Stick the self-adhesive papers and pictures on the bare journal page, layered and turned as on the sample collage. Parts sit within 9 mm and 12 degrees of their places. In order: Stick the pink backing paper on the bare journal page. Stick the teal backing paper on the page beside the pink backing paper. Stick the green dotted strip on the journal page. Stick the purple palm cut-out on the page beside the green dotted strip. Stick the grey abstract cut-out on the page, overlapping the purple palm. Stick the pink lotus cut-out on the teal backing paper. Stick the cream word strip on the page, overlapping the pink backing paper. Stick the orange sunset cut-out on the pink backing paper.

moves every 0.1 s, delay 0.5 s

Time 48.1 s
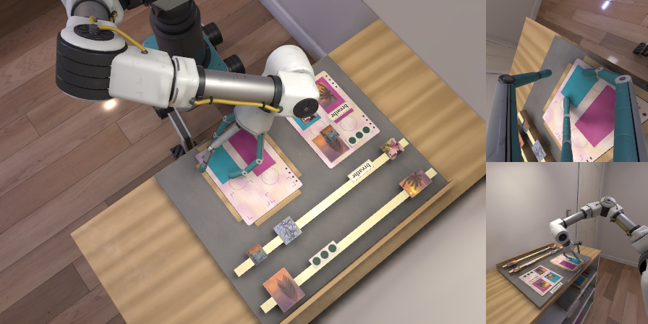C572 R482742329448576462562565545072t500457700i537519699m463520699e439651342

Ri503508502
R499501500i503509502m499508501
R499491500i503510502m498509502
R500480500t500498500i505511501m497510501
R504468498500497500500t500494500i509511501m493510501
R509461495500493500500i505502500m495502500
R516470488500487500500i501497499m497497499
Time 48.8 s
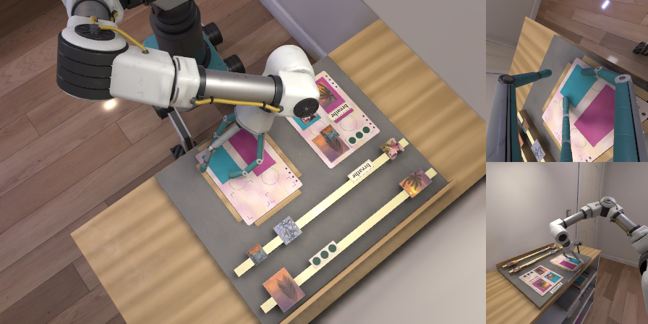C572 R482743329448576462562564545071t500457700i537518699m463518699e439651342

R522484482499482501500i498495499m500495499e502495505
R527495478499479501500i499496499e504499502
R528498478499478500500e504502500
R528498478500478500500i500499500e501504497
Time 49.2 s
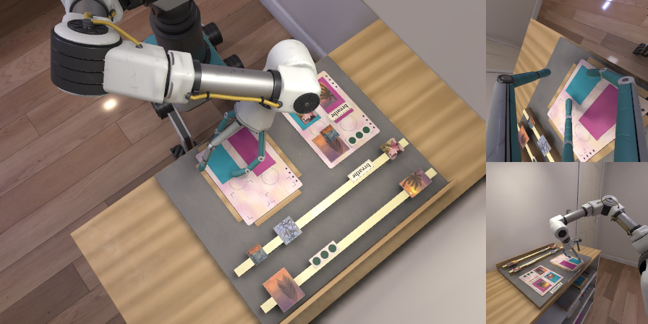C572 R483736328449577461561564546088t500453700i543530701m458530700e438649344

R528499477500478500500e500505496
R528500476500478500500
R527499476499477500500
R527499477499477500500
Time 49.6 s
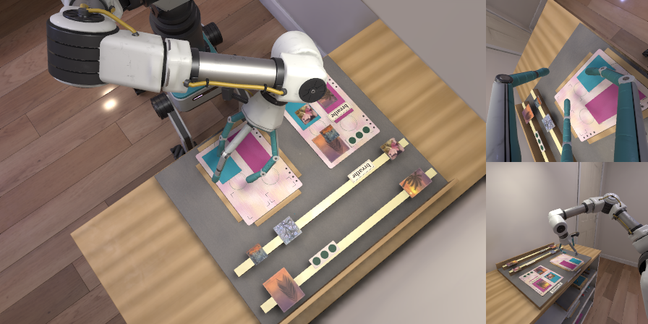C572 R492730320459576450548565560086t500451700i543525699m457525700e438646346

R527499477500478500500
R527499476500478499500
R527498475500478499500
R527498475500477499500
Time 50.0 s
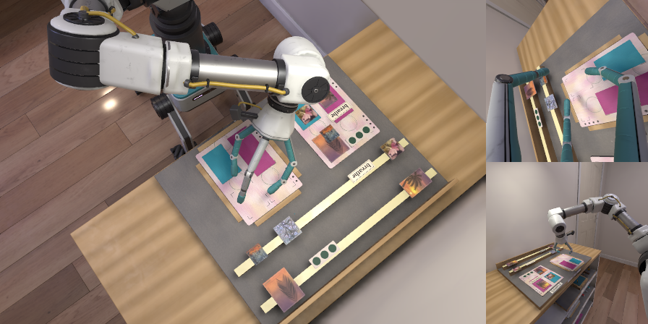C572 R502730311472576442532565569086t500451700i543525699m457525699e438647345

R527498476499478500500e490511490
R527499475499478500500e491512490
R527498475499478500500e491514489
R527499475500478500500e491518487
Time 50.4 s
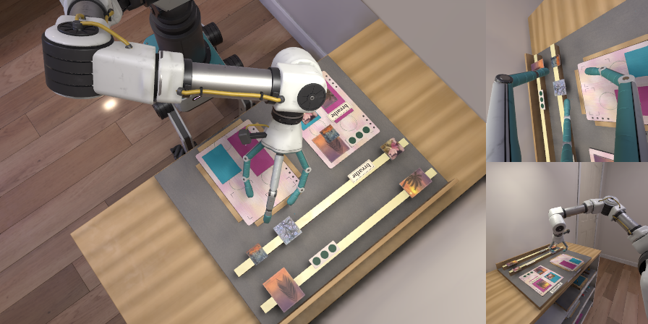C572 R512730302489576437512564575086t500451700i543525699m457525699e435649343

R528499474500478499500e491519487
R527499474500478499500
R527498474499477499500
R527498475499478500500
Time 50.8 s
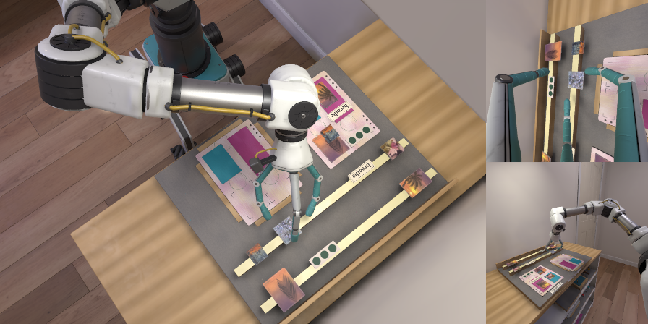C572 R523730292506576436491565576086t500451700i543525699m457525699e432652340

R525499476499479500500
R520501482500484500500
R513504488500489499500
R507504495
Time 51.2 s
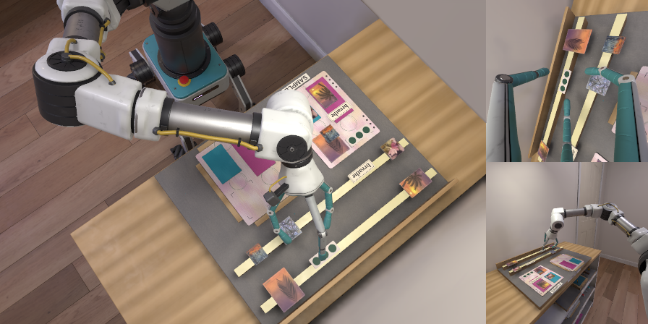C572 R534730283523577440471564571086t500451700i543525699m457525699e429658336

R503504499
hold
hold
hold
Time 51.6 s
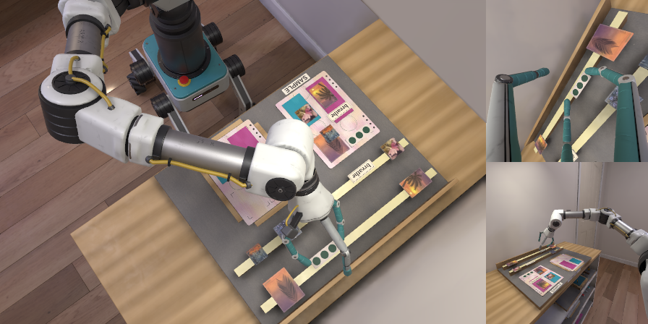C572 R542731275536577447455564563086t500451700i543525699m457525699e429666332

hold
R499505502
R499511502
R499514502
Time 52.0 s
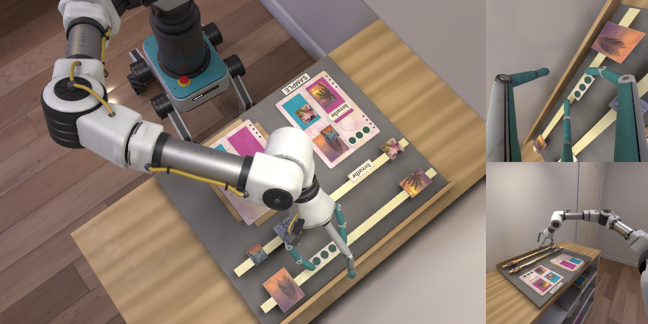C572 R544732274539577448454564561086t500451700i543525699m457525699e429668331

R500512502t500503500i498499500m502498500
R500507502t500508500i493496500m507496500
R499503502t500512500i489494500m511494500
R499503502t500512500i489495500m511495500
Rt500502500i498500500m502500500
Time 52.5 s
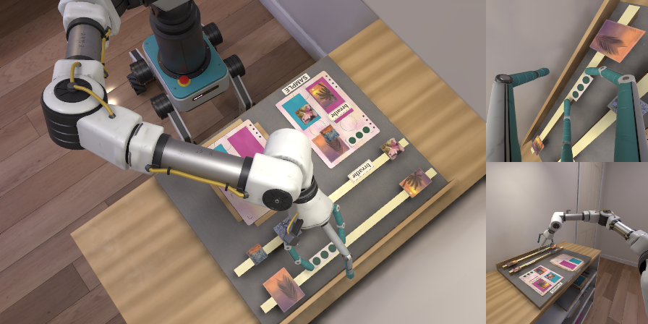C572 R543735274538577448454564561086t500451700i543525699m457525699e428669330

R500501502t500502499i493498499m507498499
R500501502
R499501503
R500501502
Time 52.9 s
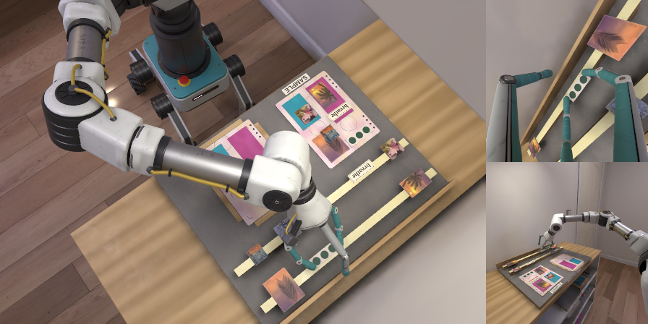C572 R543737274539576448454564561068t500461700i537519699m464519699e428670330

hold
hold
hold
hold
hold
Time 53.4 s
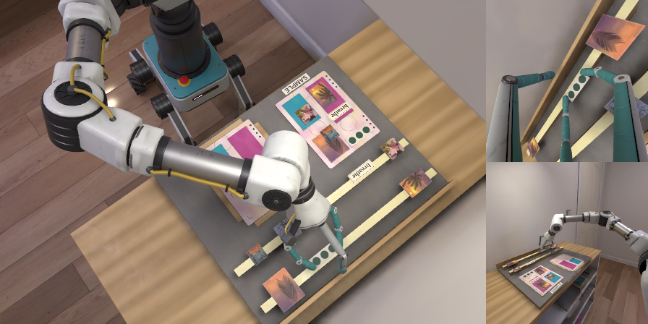C572 R543738274539576448454564561064t500465699i536517699m464517699e428670330

R500499502
R500496502
R500488503
R498480507
R489480522e487487504
R478489538e476484504
R470496550e470484505
R467501555e468486505
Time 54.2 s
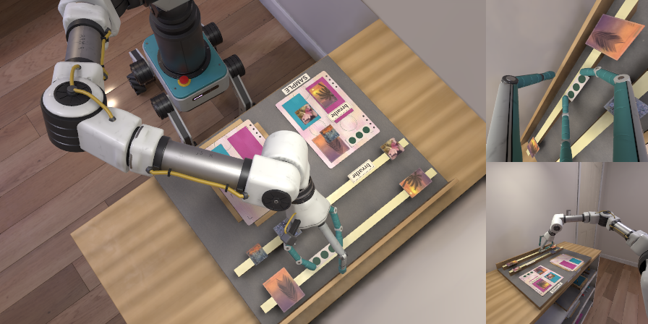C572 R543738274538577448454564561064t500465699i536517699m464517699e428670330

R467501556e471487506
R467501557500500501500e474487507
R470506551
R475511543
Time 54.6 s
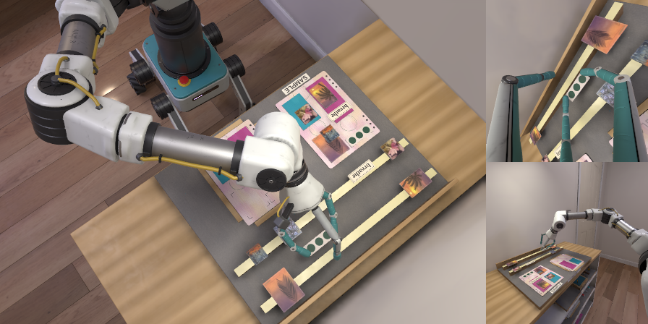C572 R538732283539576448454565561064t500465699i536517699m464517699e423665331

R483514529
R491516516
R497513507
hold
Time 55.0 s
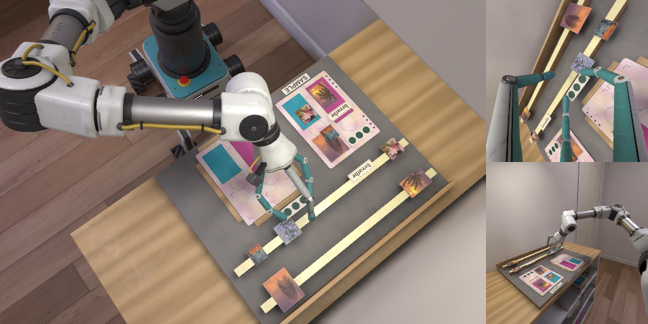C572 R527733302539576448454565561064t500465699i536517699m464517699e413659334

hold
hold
hold
hold
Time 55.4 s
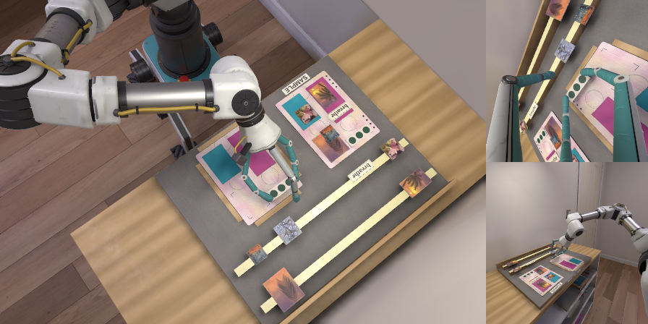C572 R521739312539576448454565561064t500465699i536517699m464517699e409659335

hold
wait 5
R500500501
R500503501
R501507501
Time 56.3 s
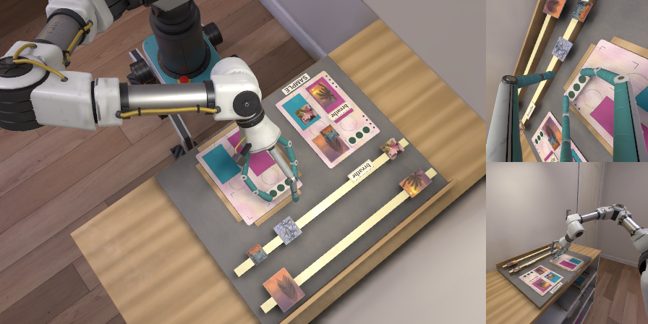C572 R521740312538576448454564561064t500465699i536517699m464517699e409659335

R501508502
R501507502e504502499
R501503501t500497500i496501499m504501499
R501500500t500491501i501505500m499504500
Rt500488501i505506500m495506500
R501498500i506505500m494506500
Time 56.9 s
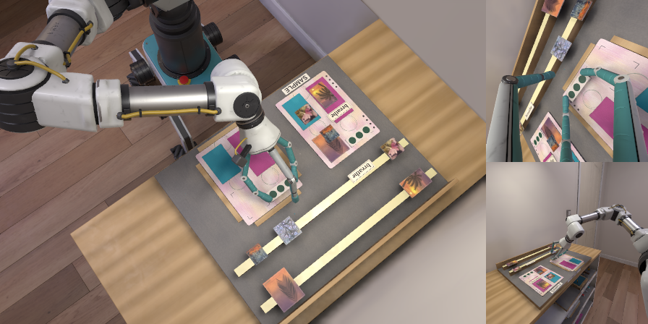C572 R521741312538576448454564561064t500465699i536517699m464517699e409660334

R501498500i506505500m494505500
R501498500i505504501m495505501
Rt500499500i503503501m496504501
Ri503503501m496504501
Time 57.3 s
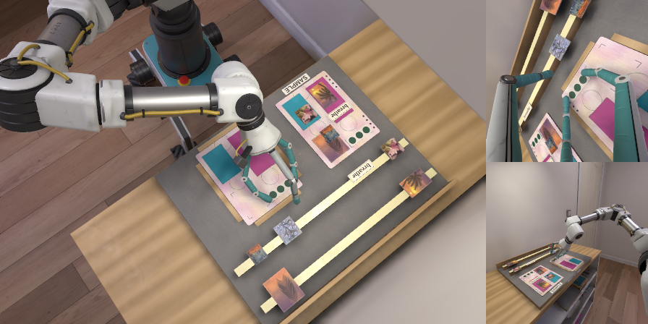C572 R521743312538576448454565561070t500459699i537520699m464520699e410660334

hold
hold
R499496502
R498494503t500503500i499500500m501501500
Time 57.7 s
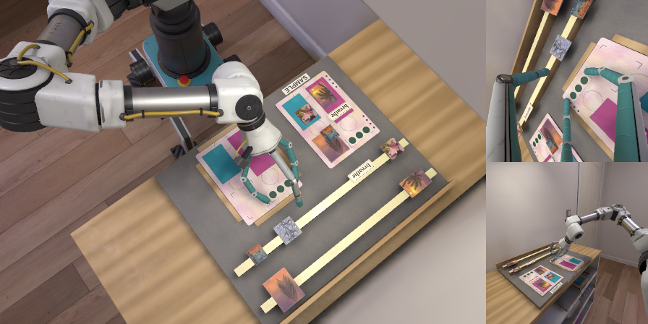C572 R522742312538576448454564561083t500453700i542524699m459523699e410660334

R498494504t500508500i492496500m508496500
Rt500512500i490494500m510494500
R499499503t500505500i490494500m510494500
Rt500505500i495497500m504497500
R499500503t500504499i497498499m503498499
R499500503t500511498i490494497m510494497
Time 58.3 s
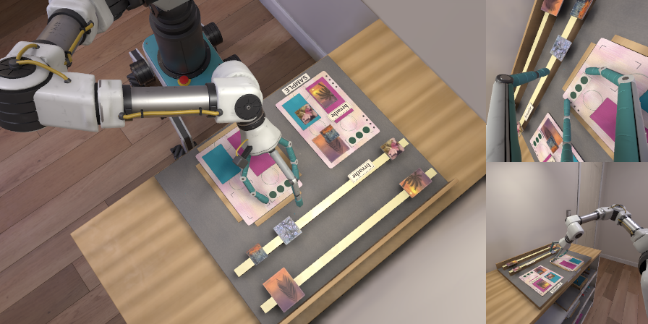C572 R521742312538577448454564561086t500452700i543525700m457526700e410659334

R499502503t500501500i499499500m501499500
R499504502t500497501
R500507502
R500507501
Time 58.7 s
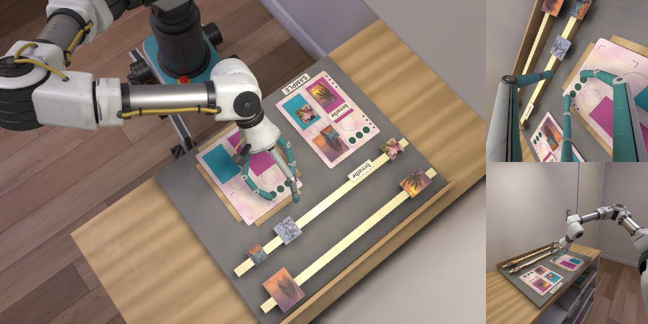C572 R521741313538576448454564561061t500463700i532519700m468519700e409659335

R501505502
R500504501i501502500m499502500
Rm499503501
Ri501504501m498504501
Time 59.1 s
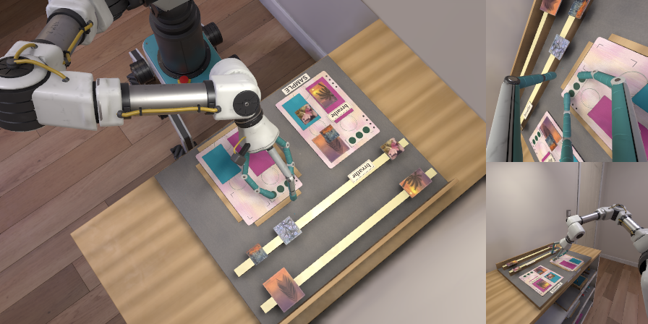C572 R520742313538576448454565561054t500466699i529517699m471517699e409659334

Ri501505501m498505501
R501503500i501506501m498506501
Rm498507501
R501501500t500498500i503508501m496508501
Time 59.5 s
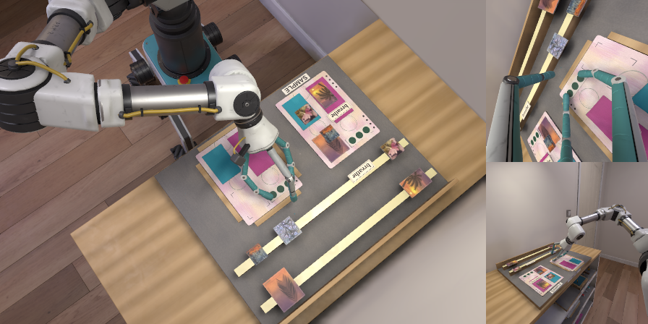C572 R520743313539576448454565561056t500465700i531515699m470515699e410660334

R501491501t500493500i508511501m491511501
R500479499i509511501m489512501
R500467490i509510501m490510501e490493505
R501461478i502500500m498500500e488495504
R501471461i498496500m503495500e487504499
R502485446i497494500e491513494
R501495437m503496500e496518491
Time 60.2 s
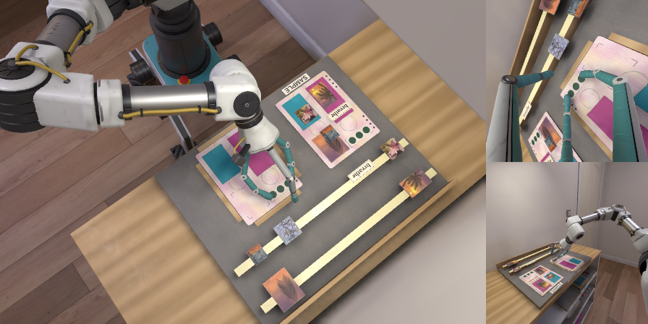C572 R520742313538577448454564561068t500460700i534522700m466522699e410660334

R502498434
R501498434
R501498435
R501499435
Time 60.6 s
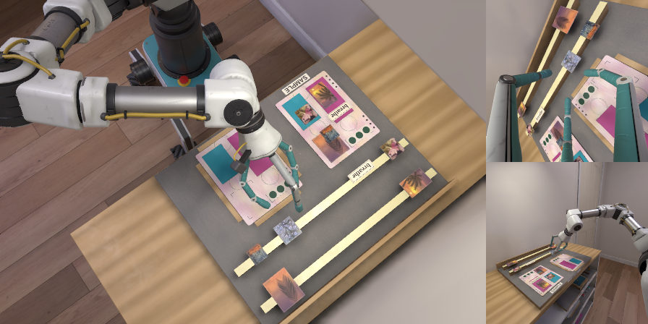C572 R520731304538577448454564561075t500458700i538524700m462524700e406658336

R502499439
R501501452e513515493
R501504469
R501504486
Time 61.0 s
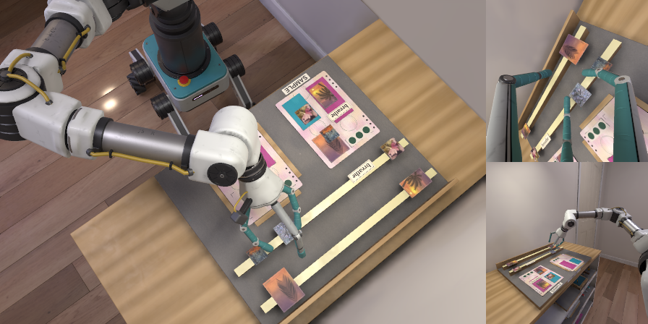C572 R520731280538577449454564561072t500458700i537521700m463521700e405664332

R500504496
hold
R500500501
hold
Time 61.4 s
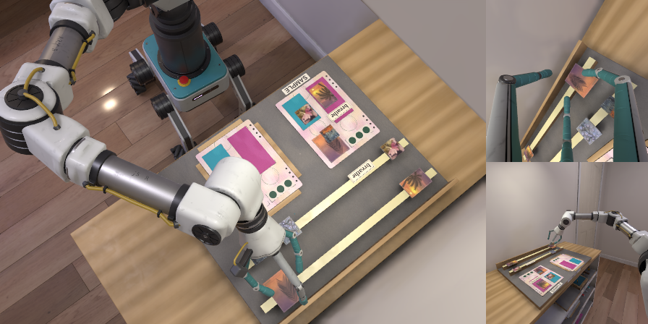C572 R520731259538577449454564562072t500458700i537521700m463521700e409671329

hold
hold
R500505502
R500511503
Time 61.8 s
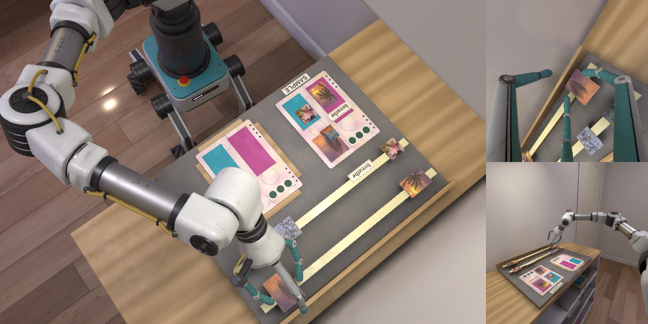C572 R520733256538577448454564561072t500458700i537521700m463521700e410672329

R500514503
R500512502t500503500i497498500m503498500
R499507502t500509500i492495500m508496500
Rt500512500i489494500m511494500
R499503503t500512500i489495500m511495500
Rt500503499i494498498m506498499
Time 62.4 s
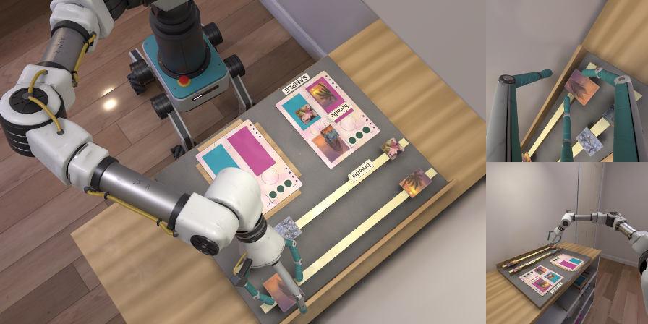C572 R520735257538576448454564561072t500458700i537521700m463521700e410672328

R500502502t500502499i491498498m508498498
R500502502t500500499
Ri491499498
hold
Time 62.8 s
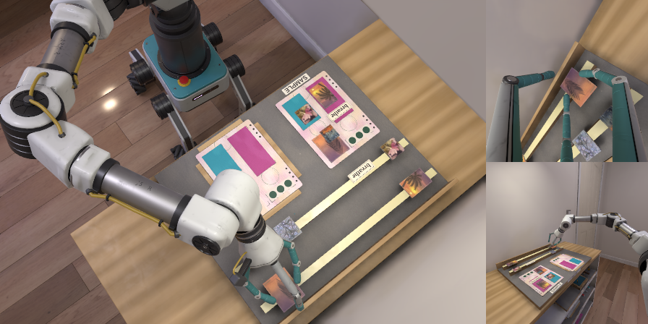C572 R520738257538576448454565561056t500466700i531516700m470516700e409674328

hold
hold
hold
hold
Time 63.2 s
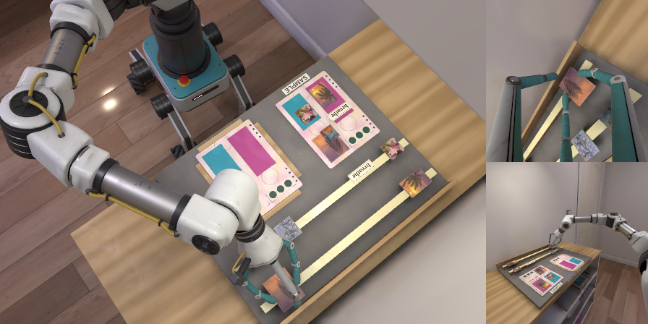C572 R520738257538576448454565561051t500471699i531513700m470513699e409674328

hold
R500498502
R500496502
R500487502
R498479506
R493480521
R486488539
R481496552
R479499558e472489509
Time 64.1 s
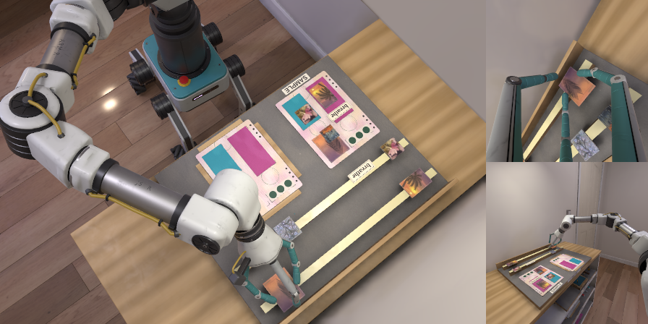C572 R520738257538577448454564561050t500472699i531513699m470513699e409674328

R479501560e474488510
R479501561e474490510
R478501561e477493509
R479502560e479495508
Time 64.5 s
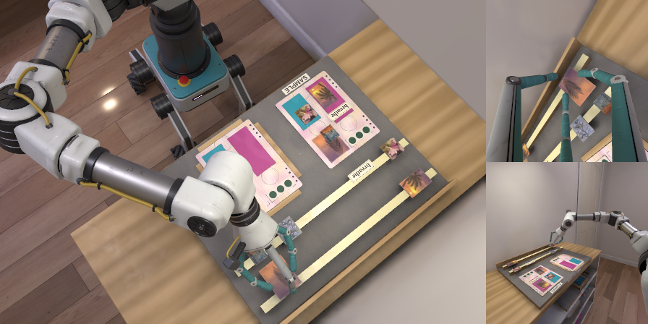C572 R517733266539576448454565561051t500472699i531513699m470514699e405671330

R481505554e483497506
R485510545e488501503
R490514529e495502501
R495517516
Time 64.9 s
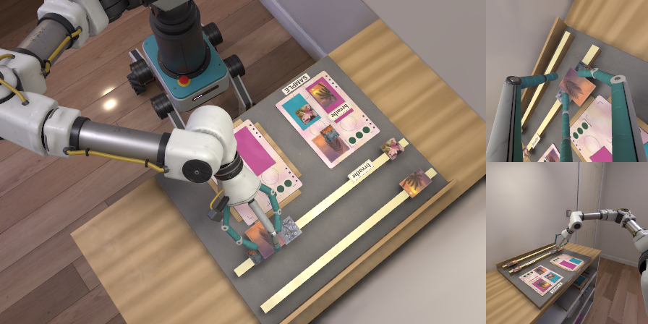C572 R510734287539576448454565561051t500472699i531513699m470514699e395666334

R498511507
hold
R500501501
hold
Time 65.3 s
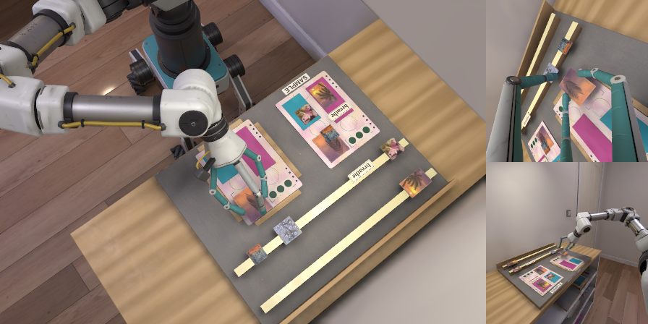C572 R503736305539576448454565561051t500472699i531514699m470514699e388664337

hold
hold
hold
hold
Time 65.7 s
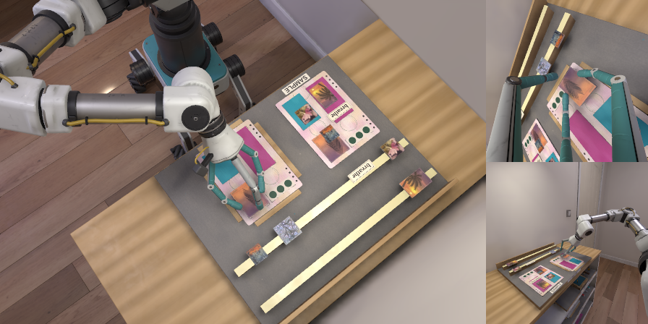C572 R502740307538576448454565561051t500472699i531514699m470514699e388664336

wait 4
R501503502500499500500
R502507502
R501509501
R501507501
R501503501t500497500i494501499m505501499
R501500500t500491501i500504500m499504500
R502498500t500488501i505506500m495506500
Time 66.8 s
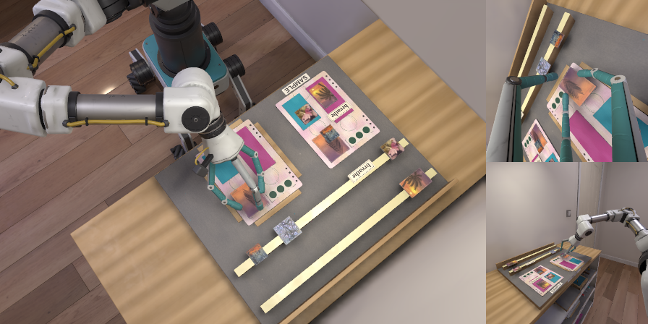C572 R502740307538576448454564561051t500472699i531514699m470514699e388665336

Ri506506500m495506500
R502498500m495506500
Ri504504500m496505500
Rm496504500
